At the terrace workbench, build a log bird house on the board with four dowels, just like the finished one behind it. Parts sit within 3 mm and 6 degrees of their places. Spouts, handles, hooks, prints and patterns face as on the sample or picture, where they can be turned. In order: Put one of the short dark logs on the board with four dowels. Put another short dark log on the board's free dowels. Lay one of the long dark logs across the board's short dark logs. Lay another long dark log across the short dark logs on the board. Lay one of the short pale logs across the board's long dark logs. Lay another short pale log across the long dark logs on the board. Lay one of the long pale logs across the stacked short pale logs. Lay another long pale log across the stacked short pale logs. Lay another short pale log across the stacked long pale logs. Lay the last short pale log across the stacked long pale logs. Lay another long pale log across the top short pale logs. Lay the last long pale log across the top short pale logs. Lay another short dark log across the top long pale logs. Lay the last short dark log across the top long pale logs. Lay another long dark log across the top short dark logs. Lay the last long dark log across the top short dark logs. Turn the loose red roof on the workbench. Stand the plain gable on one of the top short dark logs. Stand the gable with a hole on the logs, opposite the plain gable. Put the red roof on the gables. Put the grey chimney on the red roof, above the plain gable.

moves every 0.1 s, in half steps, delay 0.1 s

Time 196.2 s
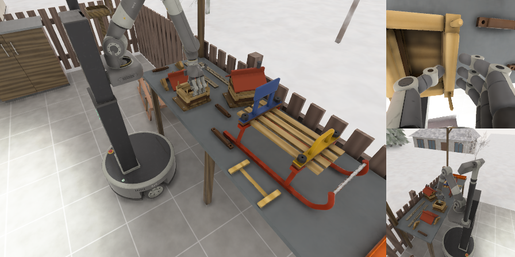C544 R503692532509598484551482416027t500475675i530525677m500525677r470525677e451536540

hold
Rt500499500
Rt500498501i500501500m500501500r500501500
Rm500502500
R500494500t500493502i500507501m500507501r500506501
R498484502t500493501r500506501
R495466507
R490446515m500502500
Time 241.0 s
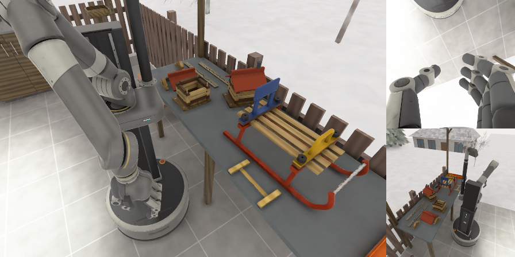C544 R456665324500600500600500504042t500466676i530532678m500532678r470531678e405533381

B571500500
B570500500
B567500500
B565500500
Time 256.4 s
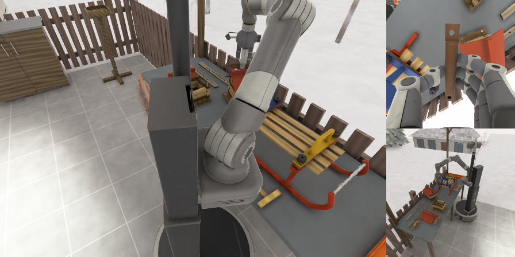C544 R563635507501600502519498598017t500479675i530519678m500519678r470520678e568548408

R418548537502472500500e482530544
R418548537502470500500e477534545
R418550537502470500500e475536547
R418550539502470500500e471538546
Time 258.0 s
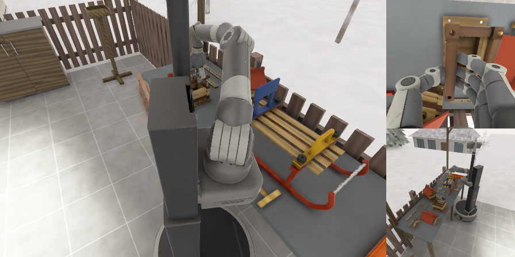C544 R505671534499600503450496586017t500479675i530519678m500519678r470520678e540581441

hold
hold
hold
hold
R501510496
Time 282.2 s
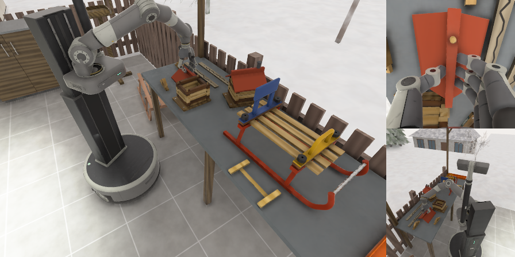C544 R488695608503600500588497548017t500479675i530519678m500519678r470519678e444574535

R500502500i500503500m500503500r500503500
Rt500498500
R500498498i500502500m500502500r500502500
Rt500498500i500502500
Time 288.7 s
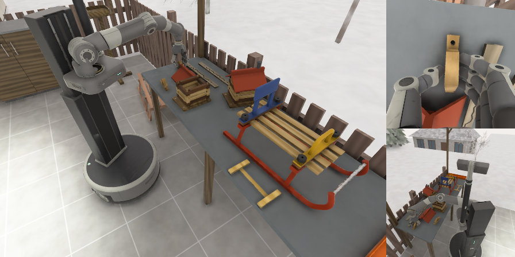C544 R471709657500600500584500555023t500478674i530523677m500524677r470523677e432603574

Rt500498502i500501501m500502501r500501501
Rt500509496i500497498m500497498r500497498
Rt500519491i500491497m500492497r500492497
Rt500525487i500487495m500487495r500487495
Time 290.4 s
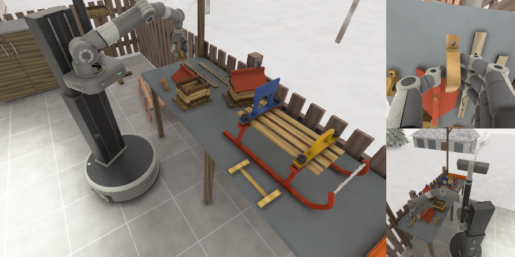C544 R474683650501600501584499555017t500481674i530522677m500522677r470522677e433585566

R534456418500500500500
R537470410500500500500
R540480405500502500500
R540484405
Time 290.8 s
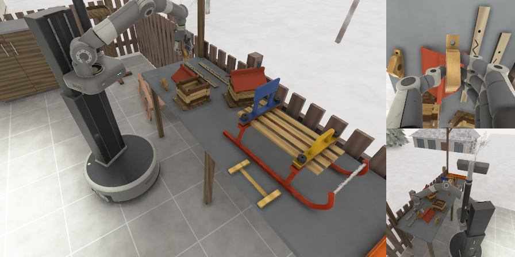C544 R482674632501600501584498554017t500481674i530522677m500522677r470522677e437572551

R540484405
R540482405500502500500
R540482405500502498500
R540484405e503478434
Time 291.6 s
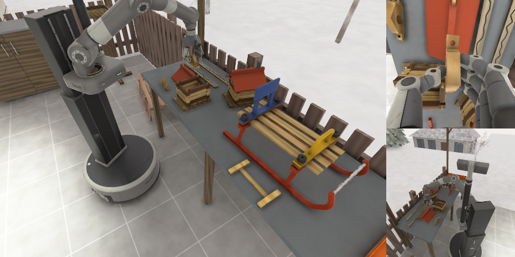C544 R499668590503600502585497552017t500481674i530522677m500522677r470521677e438560521

R540498405498502498500
R539500407
R537500410
R533500424e502506456
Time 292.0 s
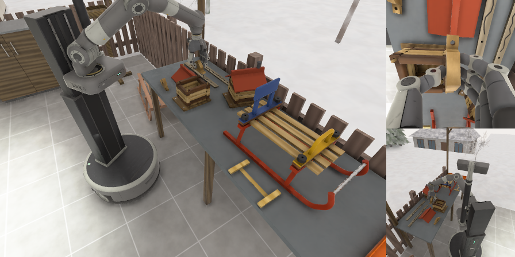C544 R508667569504600501586496552017t500481674i530522677m500522677r470521677e437558510

R527500439
R516502458500502500500
R510500475
R504500488
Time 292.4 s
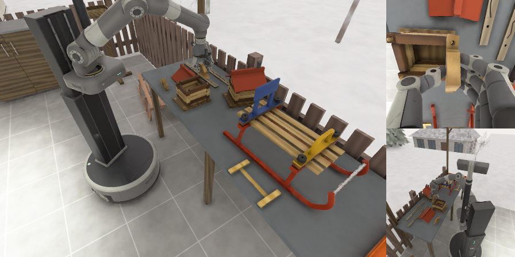C544 R513668557504600502586496551017t500481674i530522677m500522677r470521677e438559502

hold
hold
hold
hold
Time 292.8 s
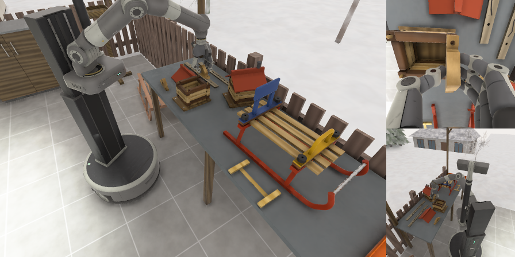C544 R513668556504600501586496551017t500481674i530522677m500522677r470521677e438559501

R500506500500500498500
R500516500
R500528500
R502536502
R501536504
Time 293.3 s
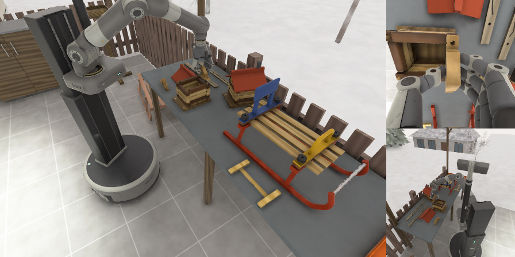C544 R513671556504600502586495551017t500481674i530522677m500522677r470521677e438560501

R502530502
R500522500
R500518500
hold
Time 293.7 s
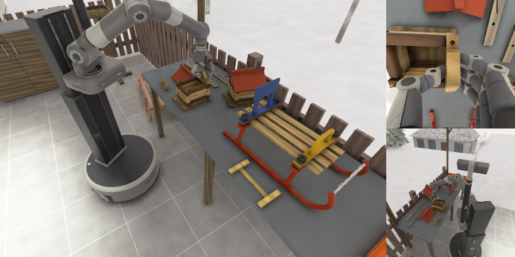C544 R514678556504600502586496551017t500481674i530521677m500521677r470522677e441563502

hold
R500504500500498500500
hold
R500504500500500500500
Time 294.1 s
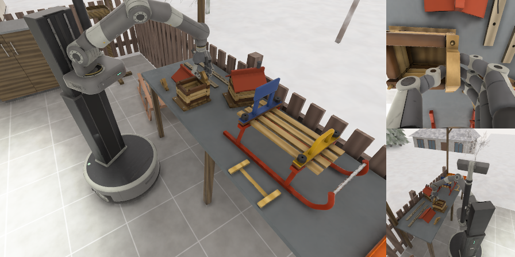C544 R514679556505600502586495551017t500481674i530521677m500521677r470521677e441564502

Rt500517493i500489496m500491497r500489496
Rt500506498i500496499m500497499r500496499
Rt500499500i500501500m500501500r500501500
Rt500498500i500502500m500502500r500502500
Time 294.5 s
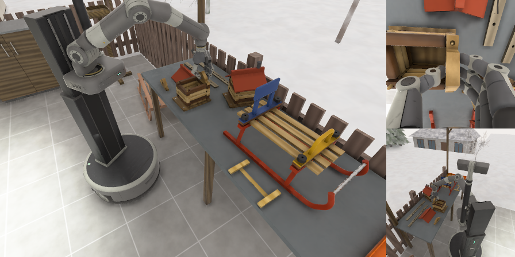C544 R514679556505600502586495551019t500480674i530521677m500522677r470521677e441564502

Rt500497500i500504500m500504500r500504500
hold
Ri500502500m500502500r500502500
hold
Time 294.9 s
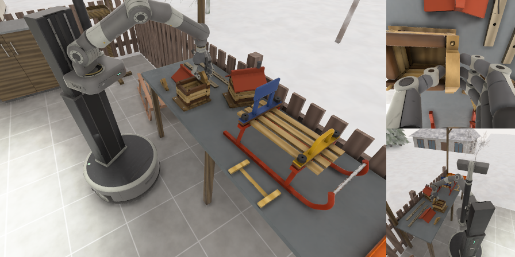C544 R514679556505600502586495551026t500477674i530525677m500525677r470525678e441564502

Rt500497500
Rt500496501i500501500r500501500
Ri500501501m500501501
Rt500497502
Rt500497501i500501501
R500498500t500494500i500505500m500505500r500505500
R500488500t500494500
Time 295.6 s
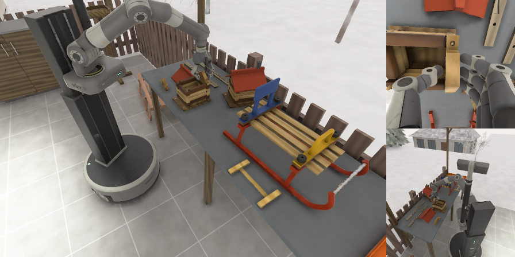C544 R514679556505600502586495551032t500472676i530527678m500527678r470526678e441564502

R500474500
R500452500
R498434500
R487426504
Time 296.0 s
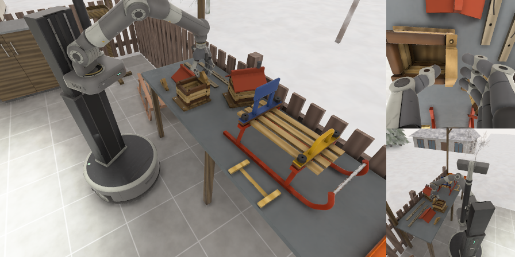C544 R514671556505600502586495552041t500467676i530531678m500531678r470531678e439561502

R472432512500502500500
R448454527500504502500e468462500
R424476536
R411496542499504504500
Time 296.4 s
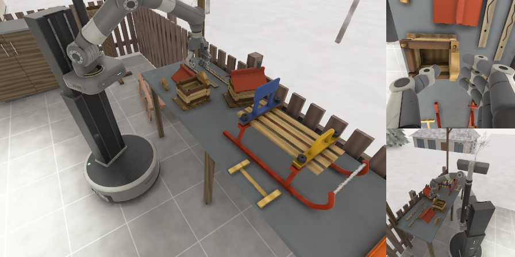C544 R505659561504600502587495550042t500467676i530531678m500531678r470531678e432552502

R407508543500506502500
R405524545500506502500
R407536543499504504500
R412544540499504504500e495494520
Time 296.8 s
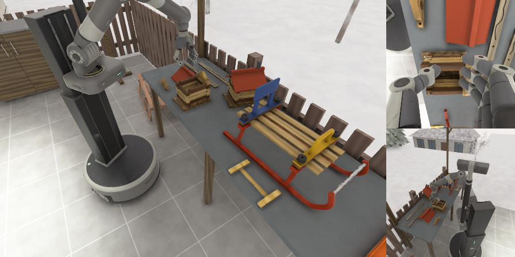C544 R485662570504600501588496547042t500467676i530531678m500531678r470531678e425544505

R414548540500504502500e501498522
R416550541500504502500e500500528
R413550542500504502500e501502535
R414548540500504502500
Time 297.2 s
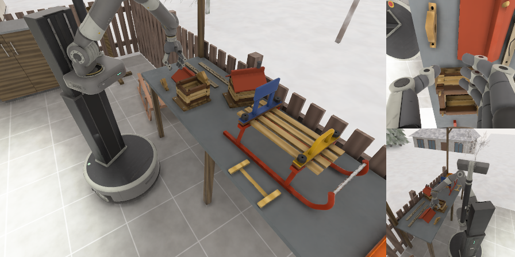C544 R465673579502600500590498544042t500467676i530531678m500531678r470531678e424543511

R418546539500504502500
R429540534500504502500
R442532526502504502500
R459522516502502502500
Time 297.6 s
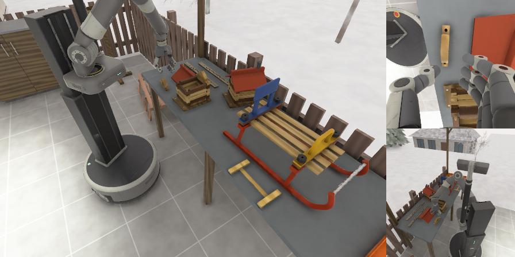C544 R449683587501600500591499541042t500467676i530531678m500531678r470531678e424544520

R476512511
R489506507
hold
hold
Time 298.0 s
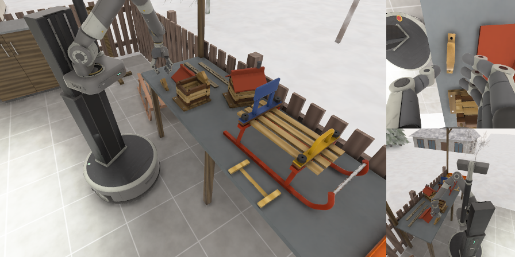C544 R444685590500600500592500540042t500467676i530531678m500531678r470531678e425545524

hold
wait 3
R502500498
hold
hold
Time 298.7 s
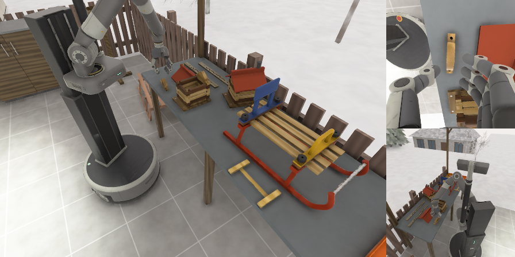C544 R444685589500600500592500540042t500467676i530531678m500531678r470531678e425545524

hold
R498510498t500502500i500499500m500499500
R498524498t500511497i500494499m500494499r500495499
R500544500t500503500i500499500m500498500r500499500
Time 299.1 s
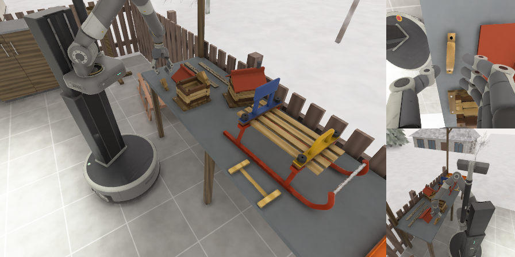C544 R444687589500600500592500540041t500467676i530531678m500531678r470531678e425545524

R500560500t500512497i500494499m500493499r500494499
R498570498t500498502i500500501m500500501r500499501e533542527
R498572500500500500500t500497501
R500568500r500501501
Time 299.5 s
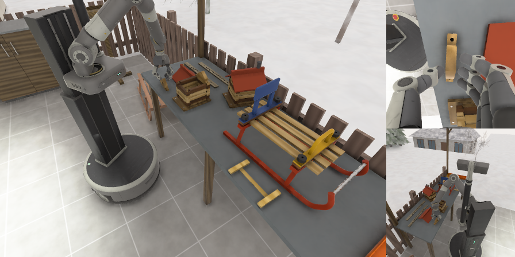C544 R444701589500600500592500540029t500474675i530527678m500526678r470527677e431552529

R500560500m500501500
R498542500
R498526500
hold
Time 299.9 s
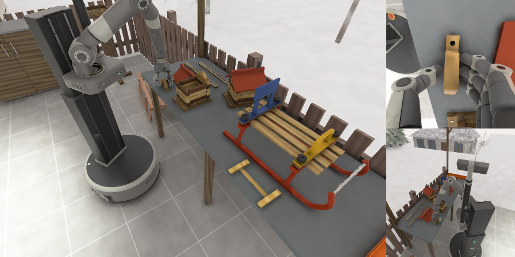C544 R444712589500600500591500540035t500470676i530528679m500528678r470528678e436560535

R500502500
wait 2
Rt500504500i500495500m500495500r500496500
Rt500511500i500489500m500489500r500489500
Rt500506499i500496499m500496499r500497499
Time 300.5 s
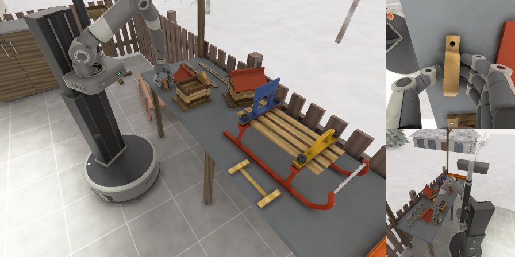C544 R444713589500600500592500540034t500470676i530527679m500527678r470527678e436561536

Rt500502500i500497499m500497500r500498500
Rt500501500i500498500m500498500r500499500
Rt500512496i500492498m500492498r500492498
Rt500522491i500487496m500487496r500487496
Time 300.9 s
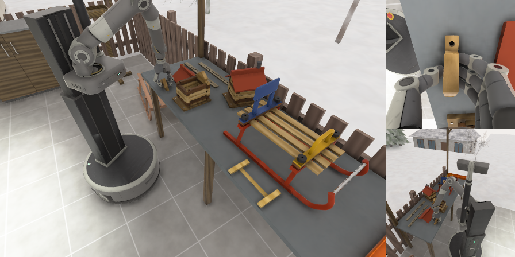C544 R444713589500600500592500540023t500476675i530521678m500521678r470522678e436561536

Rt500526488i500485494m500485494r500485495
Ri500486495r500486495
hold
Ri500486495
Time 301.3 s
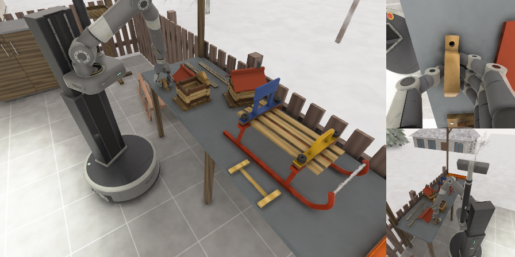C544 R444713589500600500592500540017t500479675i530519678m500519678r470520678e436561536

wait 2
R500490500
R500476498
R503454494
R508436489
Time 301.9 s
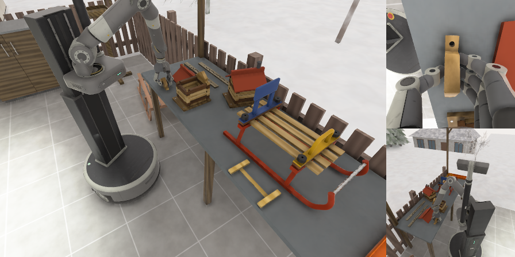C544 R444711589500600500591500540017t500479675i530519678m500519678r470520678e435559535

R517422476500498500500
R528416461
R533416452500498500500e468454425
R538418449500496500500
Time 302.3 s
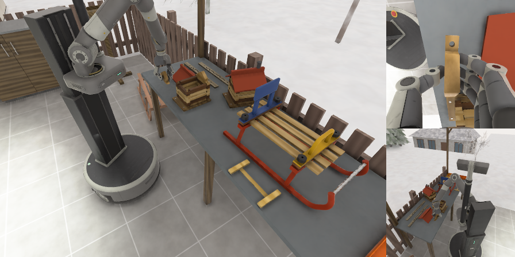C544 R448695584501600500591499541017t500479675i530519678m500519678r470520678e429549524

R540420445500496500500
R540424443500496500500
R545438436500496500500
R553456427500496500500
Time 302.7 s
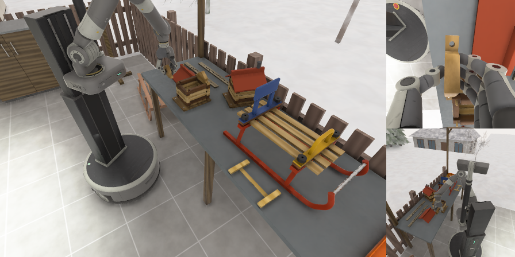C544 R456677572501600501590498544017t500479675i530519678m500519678r470520678e420540509

R560476418500496498500
R562492416500496498500
R560498416500496498500e505512450
R558500419500494498500
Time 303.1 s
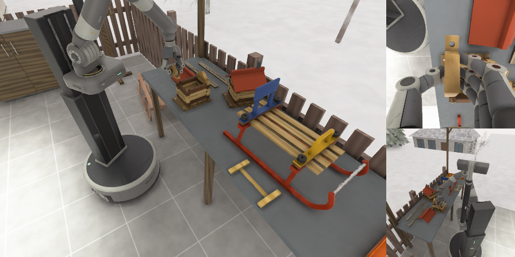C544 R469670555502600502588497547017t500479675i530519678m500519678r470520678e416538498

R550502430
R538502445498498500500
R525502463498498500500
R517500478
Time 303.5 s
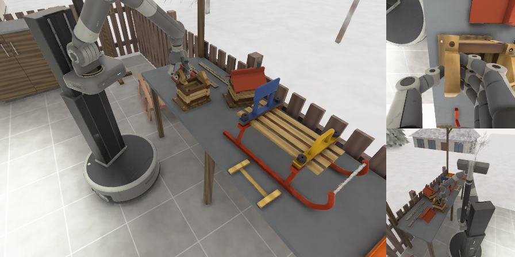C544 R479671539503600502587497550017t500479675i530519678m500519678r470520678e417541489

R507500491
R500500498
hold
R500498500500500498500
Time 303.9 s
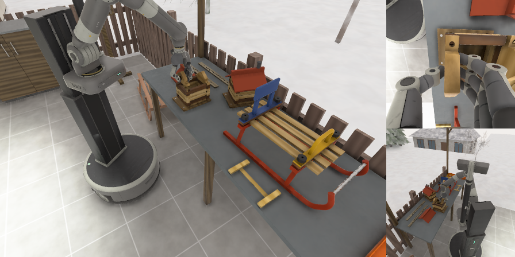C544 R482671536503600502586497550017t500479674i530519678m500519678r470520678e418541488

hold
hold
hold
R498500502
R498504502
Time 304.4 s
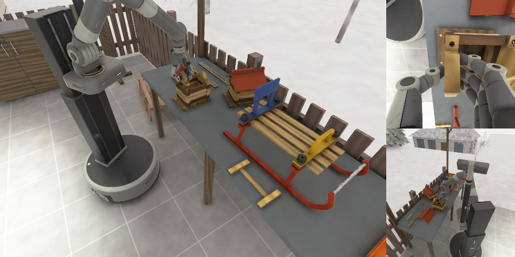C544 R482671536504600502586496550017t500479674i530519678m500519678r470520678e417541488

R498512500
R500522500500498500500
R500534500
R498538498
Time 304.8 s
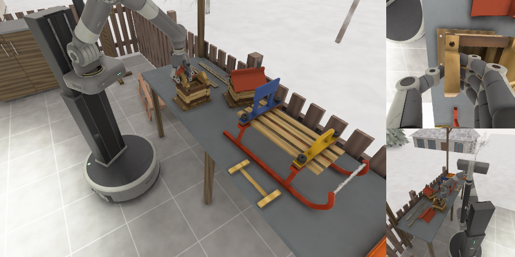C544 R482675537504600502586496551017t500479674i530519678m500519678r470520678e419542488

R496534497
R496526497
R498520498
R498512498
